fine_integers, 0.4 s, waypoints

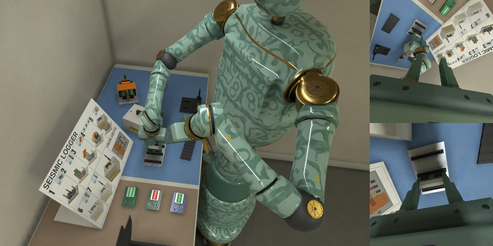R 401 -103 75, -4 -6 -100, -87 49 0, 47. L 395 121 392, 23 -48 -85, 97 0 26, 34. Base. Camera 596 579 1040, -29 -59 -75, -92 40 5
40112,-10251,7530,15490,-26592,573,4694,39452,12124,39175,18966,17753,-2247,3424,0,0,0

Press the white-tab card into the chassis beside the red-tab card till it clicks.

40296,-10534,10602,15689,-26507,508,3795,39453,12115,39179,18966,17753,-2244,3425,-1,-1,-3
